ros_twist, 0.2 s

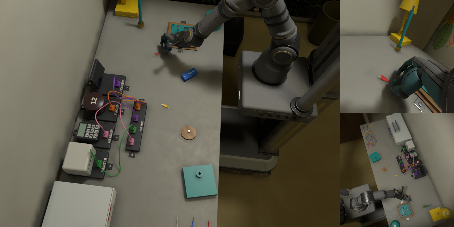R 526 -80 29, 39 18 -90, 41 -91 0, 6, tips 15 26 91, 15 53 92, 6 36 63. Base. Camera 439 741 1047, 1 -44 -90, -99 -11 4

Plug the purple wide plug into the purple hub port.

twist: {linear: {x: 0.059, y: 0.030, z: -0.035}, angular: {x: 0.00, y: 0.00, z: 0.00}}
gripper: {position: 0.006}
thumb: {thumb_x: 0.000, thumb_y: 0.000, thumb_z: 0.000}
index: {index_x: 0.000, index_y: 0.000, index_z: 0.000}
middle: {middle_x: 0.000, middle_y: 0.000, middle_z: 0.000}
cmd_vel: {linear: {x: 0.000, y: 0.000}, angular: {z: 0.00}}
